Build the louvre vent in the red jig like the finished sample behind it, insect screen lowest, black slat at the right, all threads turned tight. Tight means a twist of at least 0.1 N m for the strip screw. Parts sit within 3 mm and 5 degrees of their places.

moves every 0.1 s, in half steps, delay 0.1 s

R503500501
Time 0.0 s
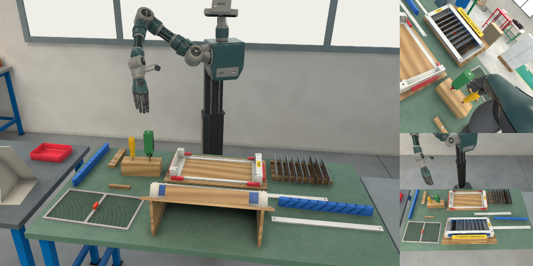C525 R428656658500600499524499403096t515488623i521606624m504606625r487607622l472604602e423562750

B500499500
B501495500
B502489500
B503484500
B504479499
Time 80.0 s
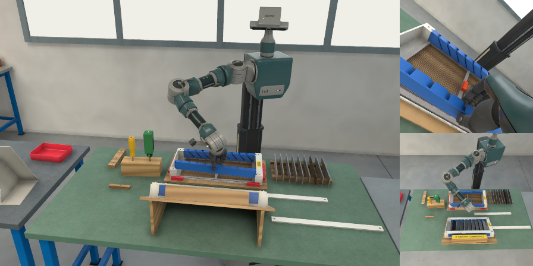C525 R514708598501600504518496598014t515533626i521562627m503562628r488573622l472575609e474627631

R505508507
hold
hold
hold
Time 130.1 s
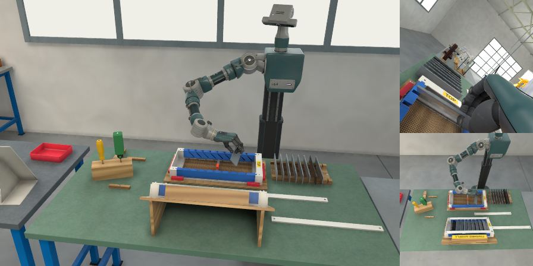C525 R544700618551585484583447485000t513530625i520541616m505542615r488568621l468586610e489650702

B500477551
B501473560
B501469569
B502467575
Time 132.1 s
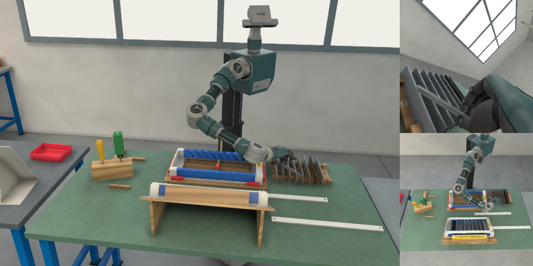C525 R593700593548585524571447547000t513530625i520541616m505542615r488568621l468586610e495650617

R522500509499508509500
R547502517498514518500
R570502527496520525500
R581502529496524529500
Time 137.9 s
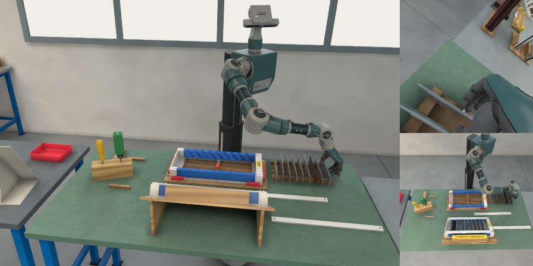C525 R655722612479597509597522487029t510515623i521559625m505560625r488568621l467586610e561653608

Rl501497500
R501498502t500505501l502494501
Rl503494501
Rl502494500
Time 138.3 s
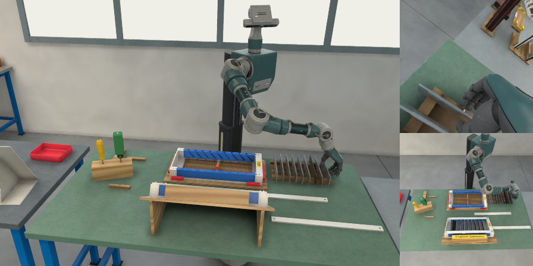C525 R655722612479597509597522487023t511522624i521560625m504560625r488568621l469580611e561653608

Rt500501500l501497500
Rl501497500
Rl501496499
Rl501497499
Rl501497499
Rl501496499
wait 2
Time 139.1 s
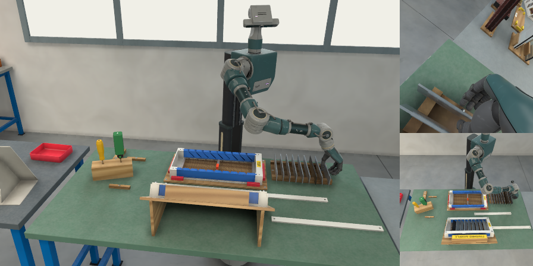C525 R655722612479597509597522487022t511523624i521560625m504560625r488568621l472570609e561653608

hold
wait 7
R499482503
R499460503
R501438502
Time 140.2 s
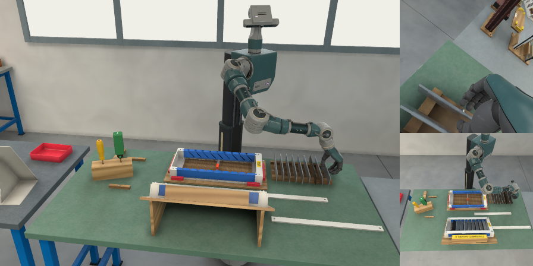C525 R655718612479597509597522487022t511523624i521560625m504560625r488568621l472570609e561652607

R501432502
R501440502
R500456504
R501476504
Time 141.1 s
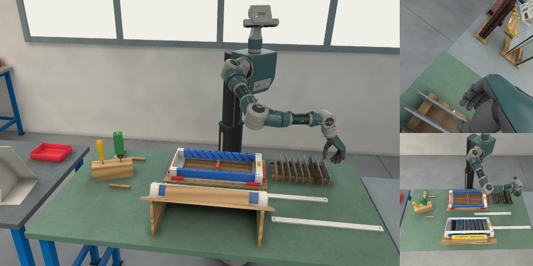C525 R655705612479597509597522487022t511523624i521560625m504560625r488568621l472570609e560646604

R499464503e502466499
R500450504e503456501
R499444503e502448499
R501446504e504450499
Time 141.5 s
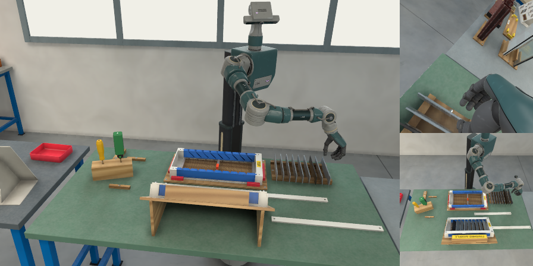C525 R655697612479597509597522487022t511523624i521560625m504560625r488568621l472570609e560637604

R501456502e503458501
R501460504e503460501
R501464502e503462501
R500474504e503468503
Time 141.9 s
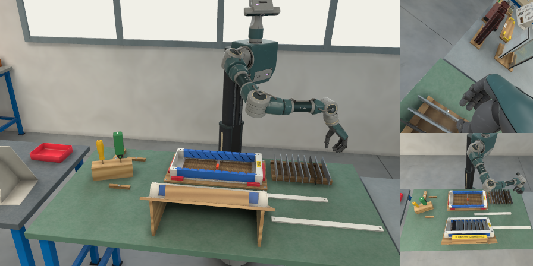C525 R655688612479597509597522487022t511523624i521560625m504560625r488568621l472570609e560628604

Re503486503
hold
hold
hold
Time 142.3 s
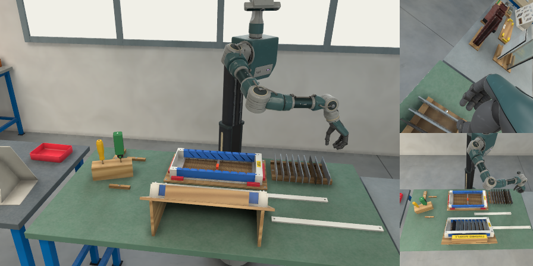C525 R655686612479597509597522487022t511523624i521560625m504560625r488568621l472570609e560627604

R501498502
R499514503498500505500
R494542502494500513500
R491560504494500519500
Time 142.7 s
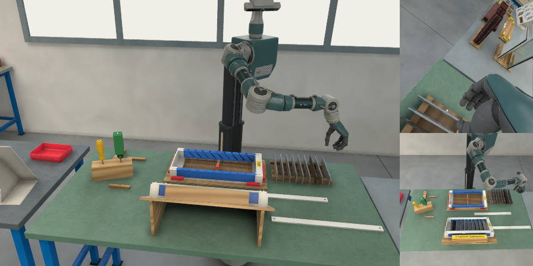C525 R655690612475596508596526486022t511523624i521560625m504560625r488568621l472570609e562627605

R490560502494500517500
R494542502496500512500
R495520504
R499502503
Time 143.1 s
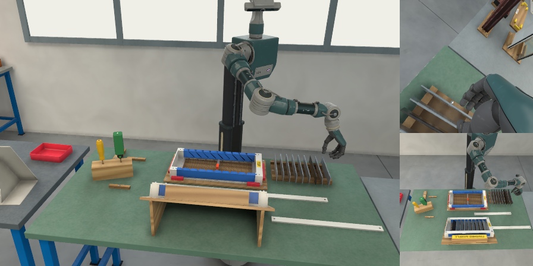C525 R653699612466594505593534486022t511523624i521560625m504560625r488568621l472570609e565630607

R499498503498500501500
hold
hold
R507518502
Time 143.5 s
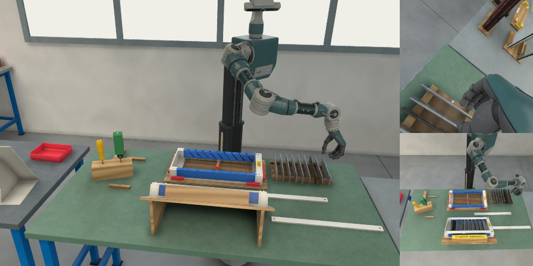C525 R653699612466594505593535485022t511523624i521560625m504560625r488568621l472570609e566630607

R511538500
R513560501
R515568501
R511566502e521524522
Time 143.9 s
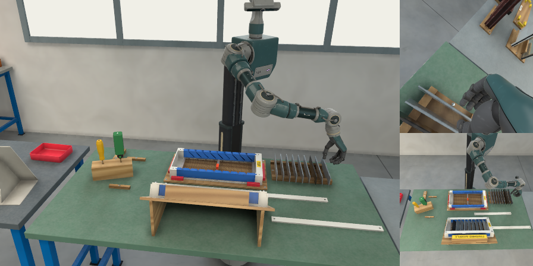C525 R655710611465594505593535485022t511523624i521560625m504560625r488568621l472570609e569635611

R505552502499500498500
R501538502
R499530503
R499516503
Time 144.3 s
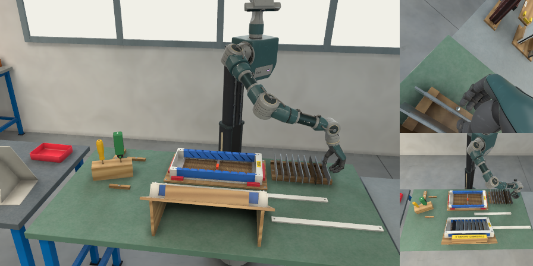C525 R656719611466594505593534485022t511523624i521560625m504560625r488568621l472570609e571639614

R501506502
hold
hold
Rt501509500i500493499m500492498
Rt502511500i499487495m501487494
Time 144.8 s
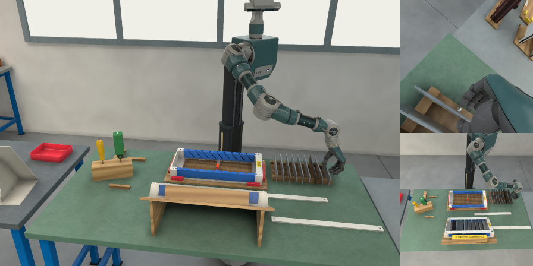C525 R656720611466594505593534485021t511523624i521560625m504560625r488568621l472570609e572639614

Ri499487495m501488493
Rt502511499i499492496m501491494
Rt503514497i500494496m500495495
Rt504518496i500496497m500496495
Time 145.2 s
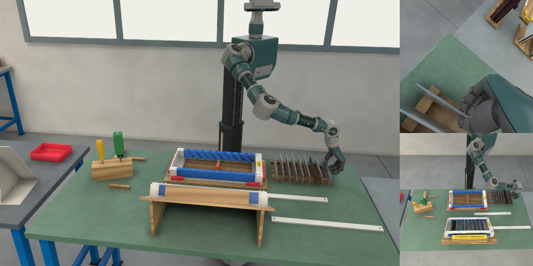C525 R655720611466594505593534485000t512531625i520546620m505545618r488568621l472570609e572639614

Rt505520495i500496497m500496495
Rt505522493i499495496m501494494
Rt505522492m501492492
Rt505521492m502490491
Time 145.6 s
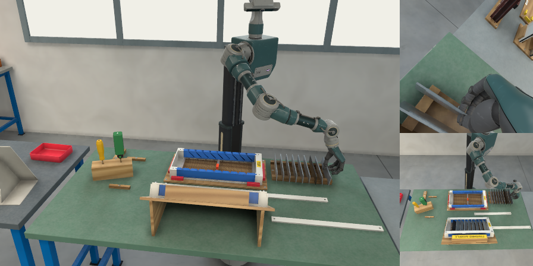C525 R655720611466594505593534485000t514532625i520545618m504546616r488568621l472570609e571639614

Rm502490491
Rt506523490m501490491
R504492505
R504472505
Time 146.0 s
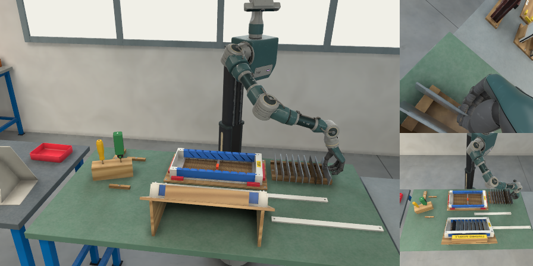C525 R655720611466594505593534486000t515532624i520544618m505545614r488568621l472570609e571639614

R501446504
R491420504499500498500t501503501m500496498
R474410504499500496500t500504501m500493497
R438432506496500489500t500507500m501492496e414472459
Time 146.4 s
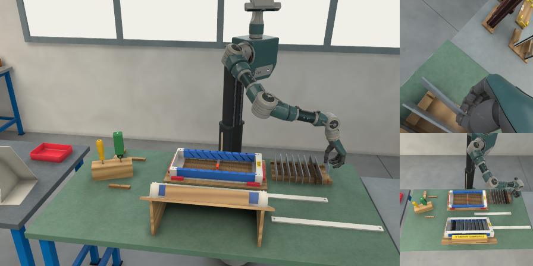C525 R654706612468595504593533486000t516530626i520544618m505542613r488568621l472570609e566634609

R404464510494498479500t499510499m501492496e373486462
R385486513493496475500t499513498m501493495
R383494514493496475500t499516496m501495495
R386498515493496475500
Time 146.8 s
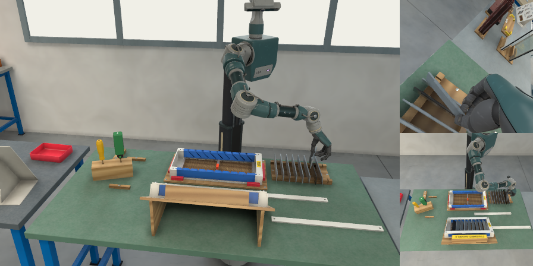C525 R633702613484599498598516486000t517530627i520544618m505540613r488568621l472570609e537632604

R389498516493496475500
R388496514493496475500
R388496514493496475500
R385498513493496475500
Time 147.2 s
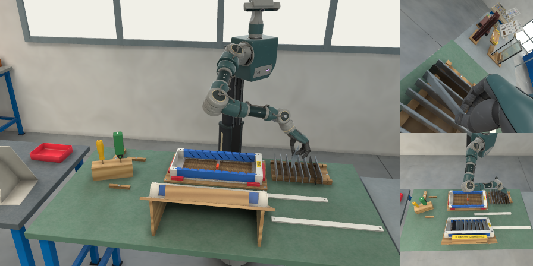C525 R610701614502600492599497489000t517531626i520544618m505541612r488568621l472570609e507629609

R388498514493496475500
R395498511493498477500
R406498512494498479500
R424500509496498482500
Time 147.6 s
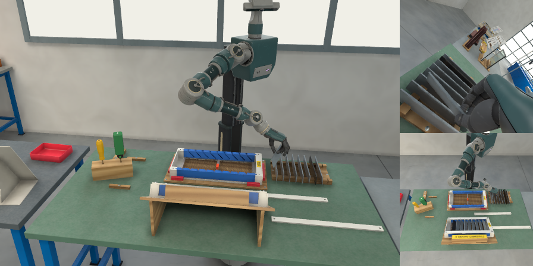C525 R589700616519597487597479491000t517531626i520544618m505541612r488568621l472570609e484620621

R452500507496498491500
R472500506498498494500
R482500503498498494500
R480500503
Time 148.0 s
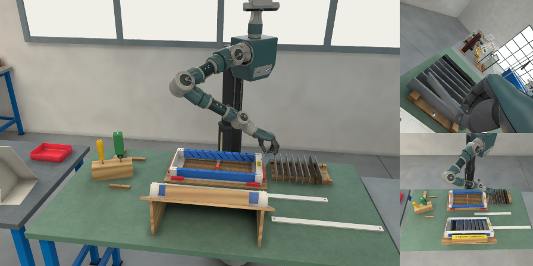C525 R581700617526596486596473493000t517531626i520544618m505541612r488568621l472570609e477616626

R480500503499500496500
R481498505498500494500
R479500506498500494500e484492519
R482498504498498494500e481498524
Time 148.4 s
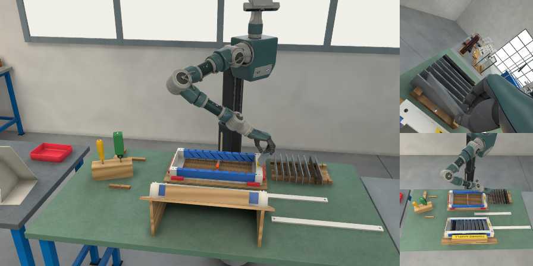C525 R577701617529595485595470494000t517531626i520544618m505541612r488568621l472570609e474614629

R487498505498498494500e481506529
R483500506499500496500
R483500506497498493500
R474502504e455562609
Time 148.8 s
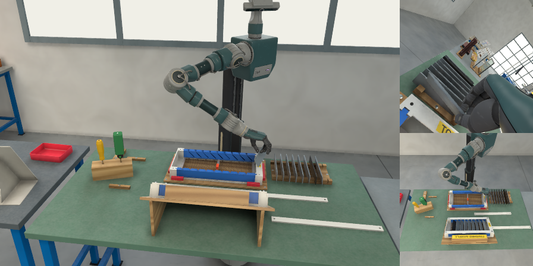C525 R574700618534593484594465496000t517531626i520544618m505541612r488568621l472570609e469617638

R462504501496500495500e460568628
R461502500496502495500e474564625
R467500502497500493500e486558616
R468502501497500493500
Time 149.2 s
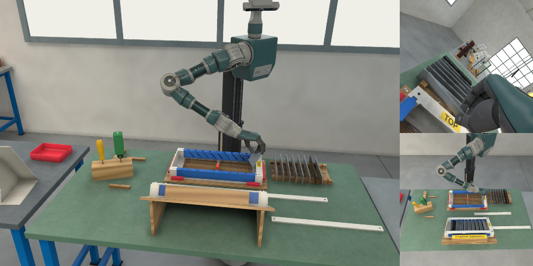C525 R565701618537591483592462496000t517531626i520544618m505541612r488568621l472570609e463630662

R462504501496498491500
R435508503494498485500
R415510506492498479500
R423508510493498481500
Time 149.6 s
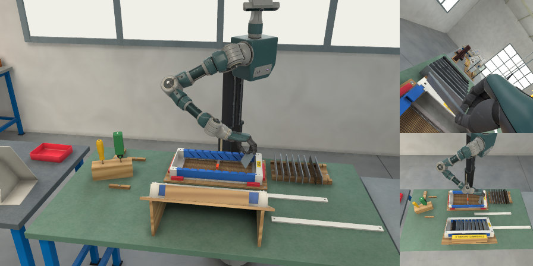C525 R553702619547586480588452499000t517531626i520544618m505541612r488568621l472570609e465639685

R451506506495498487500
R478504500498498494500
hold
hold
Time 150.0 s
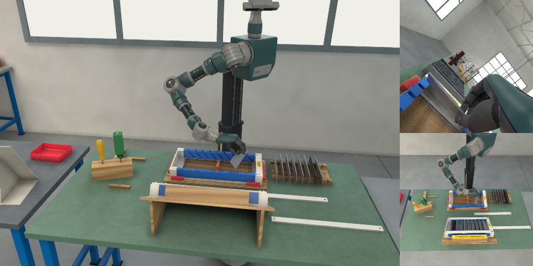C525 R546703619552583479585447501000t517531626i520544618m505541612r488568621l472570609e467641691

hold
hold
hold
R504500499
R506502498
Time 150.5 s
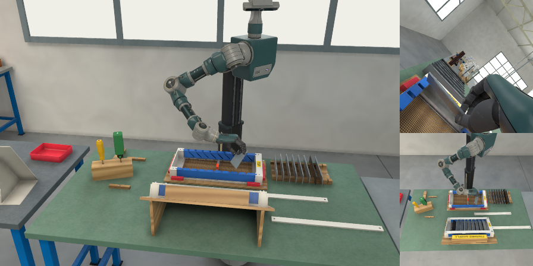C525 R546703619552583479585447501000t517531626i520544618m505541612r488568621l472570609e467641691

hold
hold
hold
R504502500500492500500
R506506498500484500500
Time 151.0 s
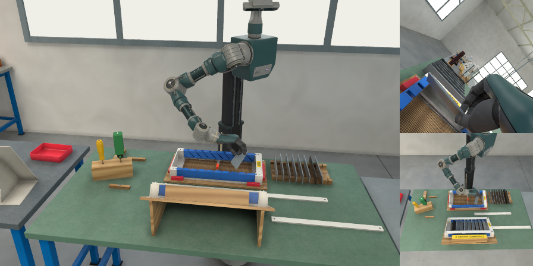C525 R547703619552583480585447502000t517531626i520544618m505541612r488568621l472570609e467642690

R506508493498478501500
R509508495499476503500
R509508496501478502500
R507506497500484500500
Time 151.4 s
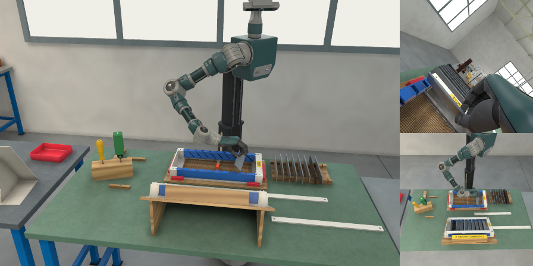C525 R548705618554583488584448516000t517531626i520544618m505541612r488568621l472570609e467643680

R506506500500492500500
R509506501
R510508503
R509508501
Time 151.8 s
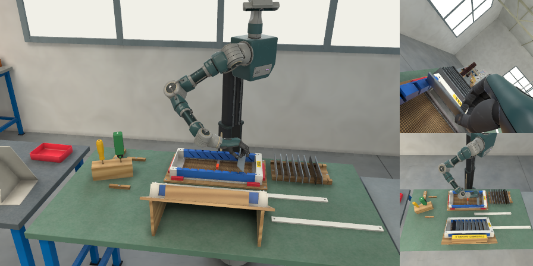C525 R549707618555583490583447519000t517531626i520544618m505541612r488568621l472570609e468644678

R507506502
R508506504502498499500
R508506504504496499500
R509506501504496500500
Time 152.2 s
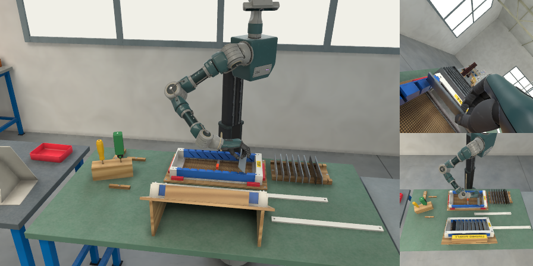C525 R551708618555583491582447519000t517531626i520544618m505541612r488568621l472570609e468645677

R507506497504496500500
R509508496504494500500
R511510496
R514512497502498499500
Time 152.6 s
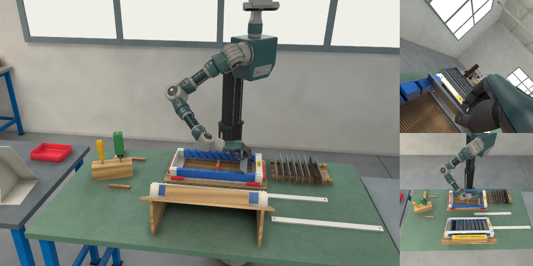C525 R552710618556583496582446520000t517531626i520544618m505541612r488568621l472570609e470646673

R511508500
hold
hold
hold
hold
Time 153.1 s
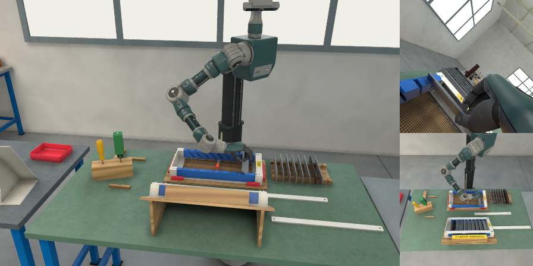C525 R553711617556583496582446520000t517531626i520544618m505541612r488568621l472570609e471647673

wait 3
R509508501
R516516498
R523520498
R521518499
R516516498
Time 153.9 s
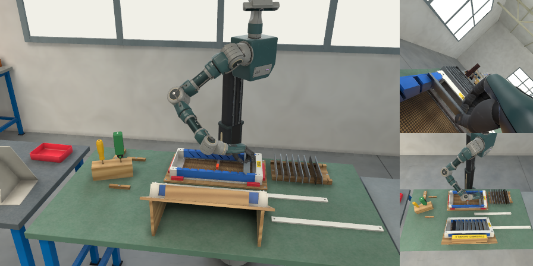C525 R557714617556583496582446520000t517531626i520544618m505541612r488568621l472570609e473650671

R513512500
hold
hold
R503500501
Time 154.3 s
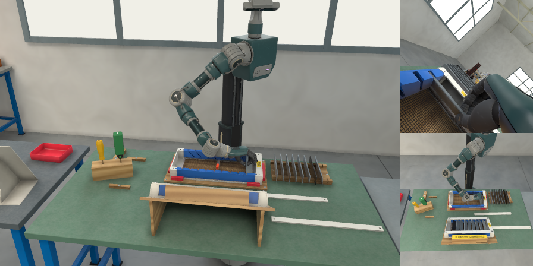C525 R558716617556583496582446520000t517531626i520544618m505541612r488568621l472570609e474652670

hold
Rt497491499i500507504m499506506
Rt497487499i499513506m498511508
Rt498487498i498513505
Rt497486498i499513504m499512507
